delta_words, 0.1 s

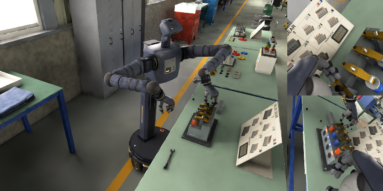R 153 735 1015, 0 100 0, 91 0 43, 24, tips 15 27 124, 23 66 126, 7 66 126, -10 40 66, -21 39 59. L 484 796 1199, 0 100 1, -62 0 79, 27, tips 17 -25 125, 24 -66 125, 7 -67 125, -10 -40 66, -21 -39 60. Base. Camera 1823, 1 53 85, 100 -3 0

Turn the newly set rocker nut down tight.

R right 0 close 1t500500500i500500500m500500500r500500500l500501500 L left 4 away 6 tipaway 0 close 1t498499499r500500500l500500500 B500500500
